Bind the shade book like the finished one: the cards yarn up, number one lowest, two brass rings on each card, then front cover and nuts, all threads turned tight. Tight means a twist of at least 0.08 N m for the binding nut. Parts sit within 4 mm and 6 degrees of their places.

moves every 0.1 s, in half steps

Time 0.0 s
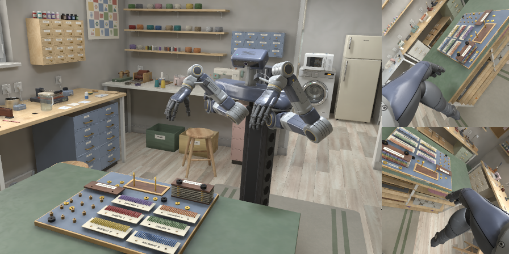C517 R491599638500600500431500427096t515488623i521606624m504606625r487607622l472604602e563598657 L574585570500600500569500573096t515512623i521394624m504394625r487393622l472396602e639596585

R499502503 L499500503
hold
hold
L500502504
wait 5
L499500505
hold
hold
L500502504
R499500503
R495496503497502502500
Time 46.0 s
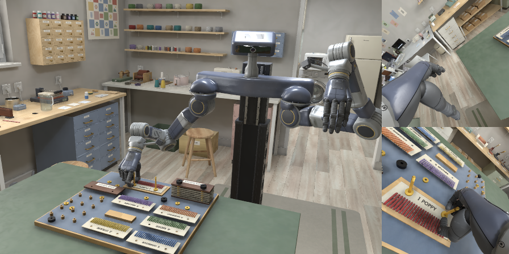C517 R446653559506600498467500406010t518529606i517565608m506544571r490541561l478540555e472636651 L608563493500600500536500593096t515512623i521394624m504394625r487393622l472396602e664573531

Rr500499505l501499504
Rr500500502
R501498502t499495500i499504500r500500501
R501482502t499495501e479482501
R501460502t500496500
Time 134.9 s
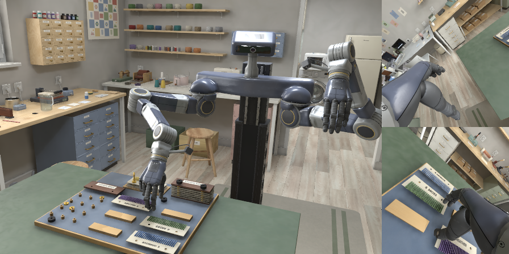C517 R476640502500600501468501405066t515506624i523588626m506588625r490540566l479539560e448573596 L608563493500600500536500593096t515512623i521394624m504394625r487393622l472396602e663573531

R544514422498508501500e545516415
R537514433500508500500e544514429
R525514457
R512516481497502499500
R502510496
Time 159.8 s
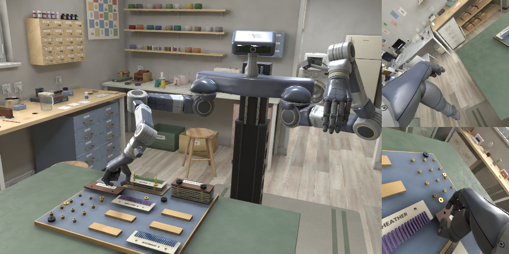C517 R432645539500600499401500490013t517527606i517567608m506543574r490540566l479539560e442578619 L608563493500600500536500593096t515512623i521394624m504394625r487393622l472396602e663573531

R462510490500534500500
R462508490500534500500
R461510489502534499500
R463512489503534501500
R473514493501526502500
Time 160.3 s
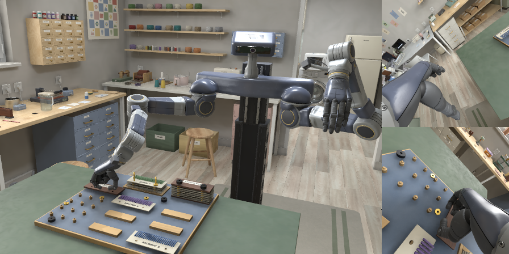C517 R421648536500600500402500522013t517527606i517567608m506543574r490540566l479539560e443581608 L608563493500600500536500593096t515512623i521394624m504394625r487393622l472396602e663573531

R482514497500516500500
R490508499500508500500
hold
hold
hold
R497516499
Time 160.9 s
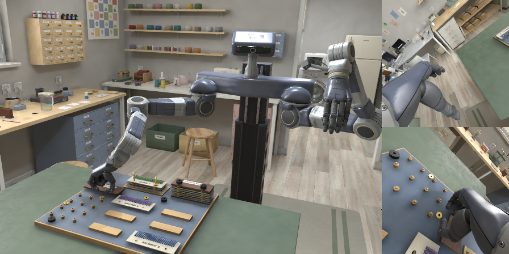C517 R419649535500600500404500527013t517527606i517567608m506543574r490540566l479539560e444583605 L608563493500600500536500593096t515512623i521394624m504394625r487393622l472396602e663573531

R495530496e504508491
R497530495
R499524498
R501522502
R501516502
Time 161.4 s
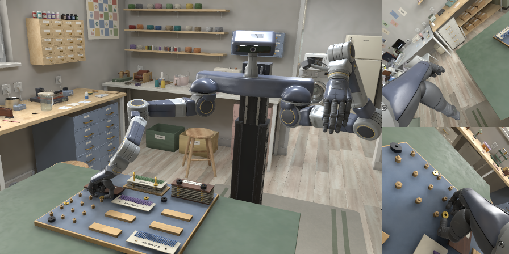C517 R418656534500600500404500527013t517527606i517567608m506543574r490540566l479539560e445586603 L608563493500600500536500593096t515512623i521394624m504394625r487393622l472396602e664573531

R501510502
hold
hold
Rt500504500i500497501
Rt500505500i500496501
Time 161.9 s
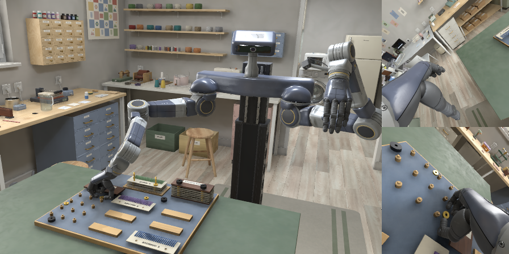C517 R418657534500600500404500527011t517529606i517566607m506543574r490540566l479539560e445587603 L608563493500600500536500593096t515512623i521394624m504394625r487393622l472396602e663573531

hold
Ri501496500
Ri501496500
Rt500501500i500496500
Rt501502500i500496501
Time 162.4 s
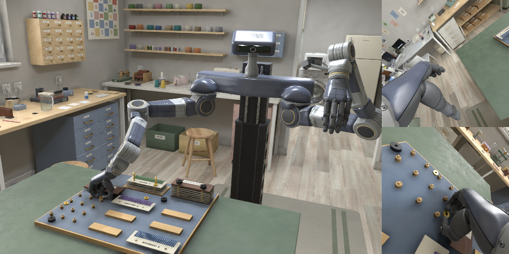C517 R418657534500600500404500527005t517532606i518561607m506543574r490540566l479539560e445587603 L608563493500600500536500593096t515512623i521394624m504394625r487393622l472396602e663573531

Rt501500499i500499499
Rt501505497i501495497m500500497r500500497l500500498
Rt501509495i502491495
Rt501510496m500500497r500500497l501500497
Rt501510496i502489496m500500497r500500497l501501497
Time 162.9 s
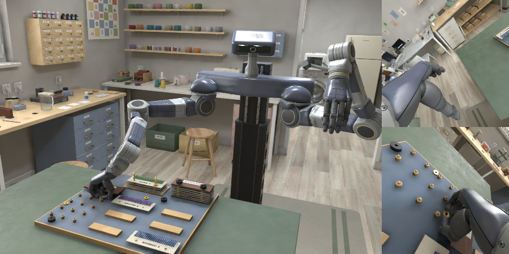C517 R418657534500600500404500527004t518533606i519561607m506544571r490540563l479539557e445587603 L608563493500600500536500593096t515512623i521394624m504394625r487393622l472396602e663573531

Rm500500497r500500497
Rt500510495m500500497r500500497l500500498
Rt500511495m500500497r500500497l500500498
hold
R501498502m500500497r500501497l500501498
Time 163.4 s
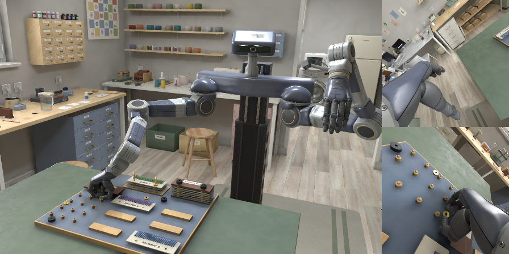C517 R418656534500600500404500527004t518533606i519561608m506544566r491540559l479540554e445587603 L608563493500600500536500593096t515512623i521394624m504394625r487393622l472396602e663573531

R502488503
R502480503i501489494m500500497l500501498
R503476505m500501498r499501499
R515476514498496501500
R529476529500492500500e490474527
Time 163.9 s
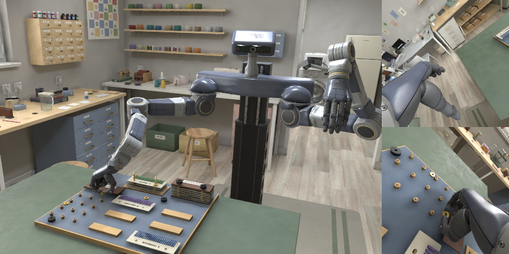C517 R421651536500600500403500525004t518533606i518560608m506545563r490542557l479541552e444584606 L608563493500600500536500593096t515512623i521394624m504394625r487393622l472396602e664573531

R545470543500488500500r500501499l500501499e490468541
R559464556500486500500e490468553
R565460561500484500500e491470559
R565462561500484500500e494472557
R564462560500484500500e498472555
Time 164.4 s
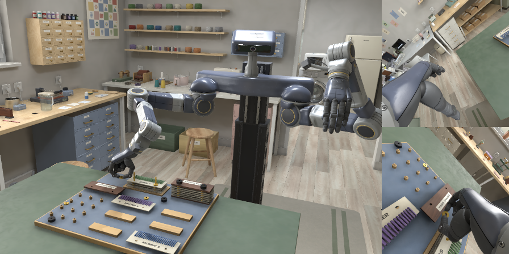C517 R437641551499600499401499511005t518533606i518560608m506545563r490542556l478542551e442576621 L608563493500600500536500593096t515512623i521394624m504394625r487393622l472396602e664573531

R560466557502484499500e500470551
R547472544502488499500e503474533
R532482530502492499500
R516492516
hold
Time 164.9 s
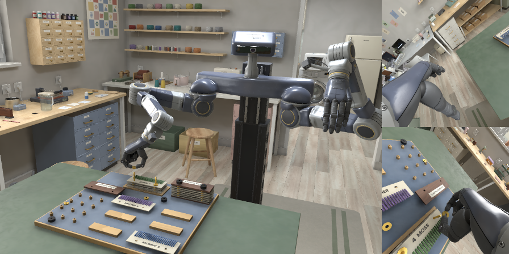C517 R446635560500600500400500502005t518533606i518560608m506545563r490542556l478542551e442571629 L608563493500600500536500593096t515512623i521394624m504394625r487393622l472396602e663573531

hold
hold
R502504499491498496500
R502506496481498492500
R501508497479500489500
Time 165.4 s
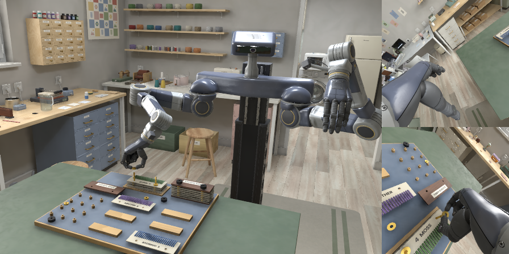C517 R447635558504600492400504502005t518533606i518560608m506545563r490542556l478542551e442573633 L608563493500600500536500593096t515512623i521394624m504394625r487393622l472396602e663573531

R502508499480500491500
R502508499488500496500
R502508499
R501512502
R499512503
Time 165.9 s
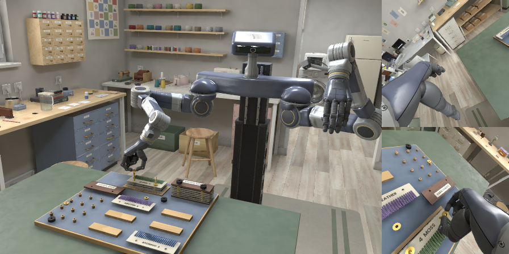C517 R447638558507599485400507501005t518533606i518560608m506545563r490542556l478542551e443577638 L608563493500600500536500593096t515512623i521394624m504394625r487393622l472396602e663573531

R498510504t499510494i502489493r500501500
R499508505
R499508505
R498506504
R499506503e501494497
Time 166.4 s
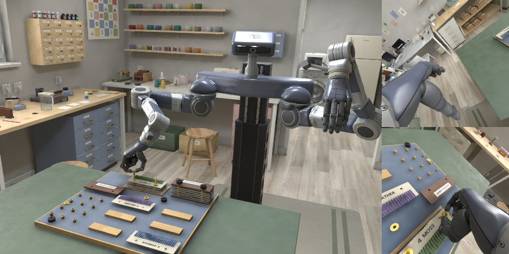C517 R446639558507599485400507501005t517533606i518560608m506545563r490543556l478542551e443578639 L608563493500600500536500593096t515512623i521394624m504394625r487393622l472396602e663573531

R503508501e500494496
hold
hold
hold
hold
R501516502
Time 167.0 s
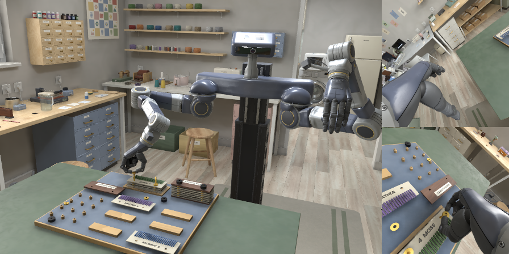C517 R446640558507599485400507501005t517533606i518560608m506545563r490543556l478542551e443578639 L608563493500600500536500593096t515512623i521394624m504394625r487393622l472396602e663573531

R501530502
R500534500
R501534502t501508496i502491495
R501520502t501503499i501497499
R501508502t500499500i500501500
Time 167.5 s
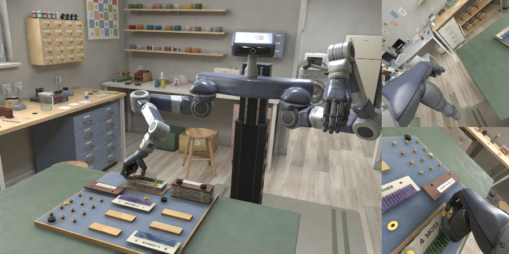C517 R446647558507599485400507501005t516533606i518560608m506545563r490543556l478542551e442582638 L608563493500600500536500593096t515512623i521394624m504394625r487393622l472396602e663573531

Rt500498500i499502500
Rt500496501i499504500
Rt500494501i499506500m500499503r500498502l500499502
Rm500499507r500497504l500499503
Rt501498499m500498507r500498507l501497504
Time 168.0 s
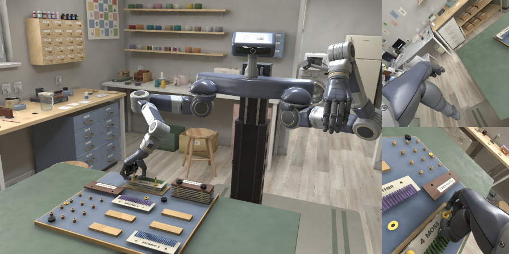C517 R446648558507599485400507501013t516527607i517566608m506544566r490541558l478541552e442582638 L608563493500600500536500593096t515512623i521394624m504394625r487393622l472396602e663573531

Rm500500506l501499505
Rm500500505r500500504
Rl500500503
Rr500500502
Rr500500502l500500502
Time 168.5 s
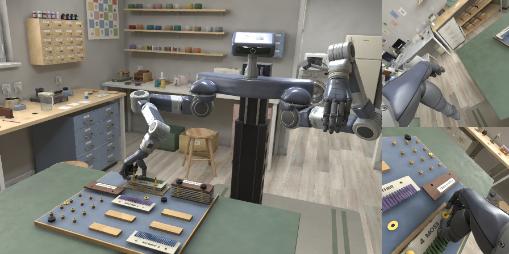C517 R446648558507599485400507501013t517527606i517567608m506543574r490540565l479539558e442582638 L608563493500600500536500593096t515512623i521394624m504394625r487393622l472396602e663573531

R501498502t500497500i500503500
R501482502l500500501
R501466502500498500500i500502500e501470502
R499458503505486504500
R499456503510476505500
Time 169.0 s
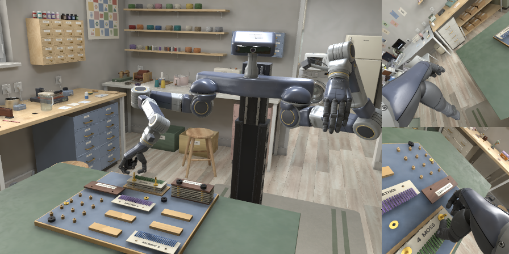C517 R446640558506599488400505495017t517524606i517570608m506543574r490540566l478539559e443577639 L608563493500600500536500593096t515512623i521394624m504394625r487393622l472396602e663573531

R502462503513470506500
R501468502512468509500
R499474503511468510500
R500480504510472508500
R500490504508484505500
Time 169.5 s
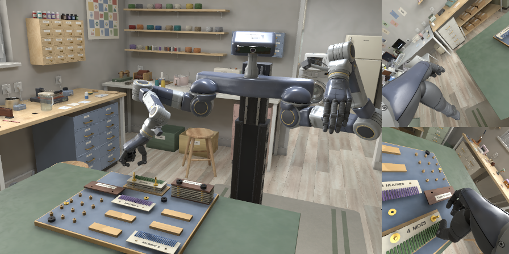C517 R446632559500600500405500468017t517524606i517570608m506543574r490540566l478539559e444570642 L608563493500600500536500593096t515512623i521394624m504394625r487393622l472396602e663573531

hold
hold
hold
Rt500500501i500501502m500500501
Rt500494509i500508511m499501512
Rt502482517i501522517m499510532
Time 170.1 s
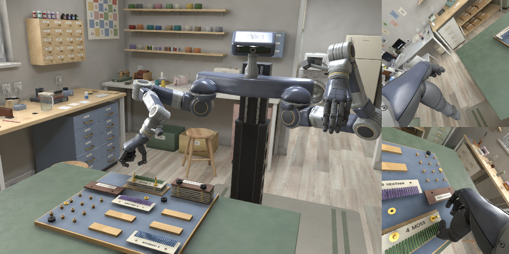C517 R446632559500600500405500468023t518521612i517575615m506543581r490540566l478539559e444569641 L608563493500600500536500593096t515512623i521394624m504394625r487393622l472396602e663573531

Rt499470516i503531514m499538547
Rt500471508i506526505m501560538
Rt498481500i504510500m501553518
Rt498492498i504504499
hold
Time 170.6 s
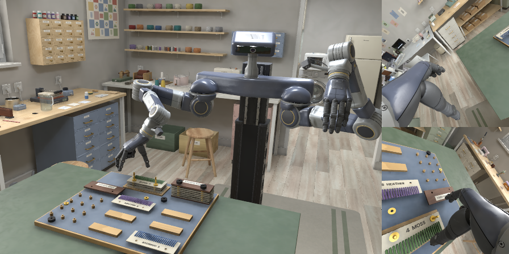C517 R446632559500600500405500468096t516489623i523605625m506605625r490540566l478539559e444569641 L608563493500600500536500593096t515512623i521394624m504394625r487393622l472396602e663573531

hold
Rm500501500
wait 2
R508502481498494501500t500512501i500493501m500492500e499494482
R515506459498488501500t500517501i500488501m500487500e495496461
R523508433500482500500t500515501i500487500m500487500e491504435
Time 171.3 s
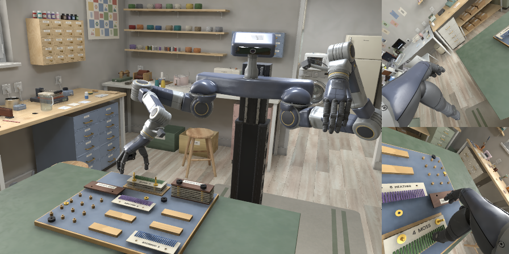C517 R448633553500600500408500462080t515501624i524596626m506596625r490540566l478539559e444569637 L608563493500600500536500593096t515512623i521394624m504394625r487393622l472396602e663574531

R530510410500476500500t500507500i500489500m500489500e491508419
R534512401500474500500t500503500i500495500m500495500e497508409
R535512400500474500500t500503500i500499500m500499500e500514414
R534512401500474500500t500501500i500499500m500498500e507514414
R534512401498474501500e512516418
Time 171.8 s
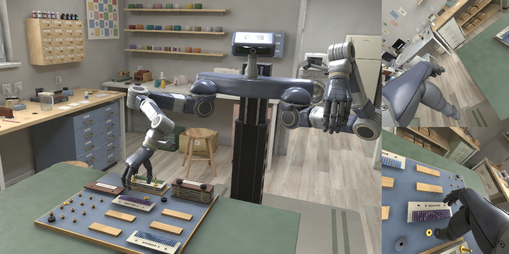C517 R456635525500600501420500440068t516506624i524589625m506589625r490540566l478539559e443572614 L608563493500600500536500593096t515512623i521394624m504394625r487393622l472396602e663573531

R534512401497474499500e517516422
R534512401497472499500e523516421
R534512401498472501500e526518424
R534512401498474501500e532516425
R534512401498474501500e537516426
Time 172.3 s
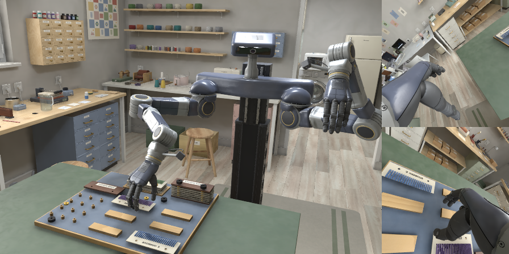C517 R466639497500600500437500422067t516506624i524588625m506588625r490540566l478539559e449577592 L608563493500600500536500593096t515512623i521394624m504394625r487393622l472396602e663573531

R534512401500474500500e543518428
R533510399499474498500e551522425
R532512402497474499500e556522429
R531512407497474499500e560522436
R526512419497478499500
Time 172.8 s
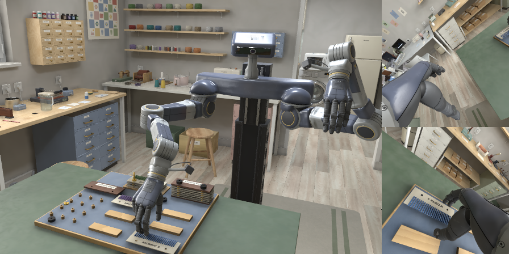C517 R474642470500600501459501409067t516506624i524588625m506588625r490540566l478539559e464583572 L608563493500600500536500593096t515512623i521394624m504394625r487393622l472396602e663573531

R516514449498486501500
R506514475498494501500
R500510493497498499500
hold
hold
